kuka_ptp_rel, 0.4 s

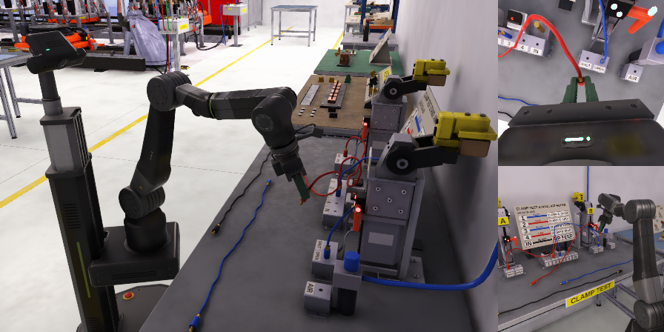R joints 40 30 49 13 82 -36, 518 -402 1047, 39 -3 -92, -7 -100 0, 14. Torso joints 271. Base. Camera 249 -1301 1548, 13 90 -42, 99 -14 -1

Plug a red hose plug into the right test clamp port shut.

PTP_REL {A1 -1.15, A2 -1.34, A3 10.03, A4 1.04, A5 -21.17, A6 8.80}
GRIP(0.2)
